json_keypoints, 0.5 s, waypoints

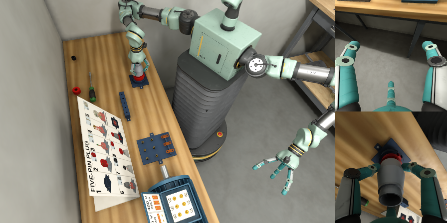R 327 -310 93, 0 0 -100, 17 98 0, 53, tips 0 -35 146, 30 17 146, -29 17 146. L 296 575 69, 76 3 -65, 24 -94 24, 142, tips 0 82 147, 71 -41 147, -71 -41 147. Base. Camera 849 401 992, -42 -36 -84, -72 70 6
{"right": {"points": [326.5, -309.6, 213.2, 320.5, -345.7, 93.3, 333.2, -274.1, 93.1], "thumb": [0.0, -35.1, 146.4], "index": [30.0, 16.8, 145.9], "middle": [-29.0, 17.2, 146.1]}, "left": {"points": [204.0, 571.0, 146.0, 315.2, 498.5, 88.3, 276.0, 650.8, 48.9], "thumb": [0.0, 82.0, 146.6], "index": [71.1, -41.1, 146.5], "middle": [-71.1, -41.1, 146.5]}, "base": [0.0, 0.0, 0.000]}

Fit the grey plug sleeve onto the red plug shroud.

{"right": {"points": [329.1, -310.3, 212.0, 300.7, -316.7, 92.1, 357.4, -304.3, 92.0], "thumb": [0.0, -10.2, 137.5], "index": [2.6, 1.4, 133.0], "middle": [-0.6, -1.0, 131.2]}, "left": {"points": [204.1, 571.1, 145.8, 315.3, 498.5, 88.0, 276.2, 650.8, 48.7]}, "base": [0.1, -0.3, 0.000]}
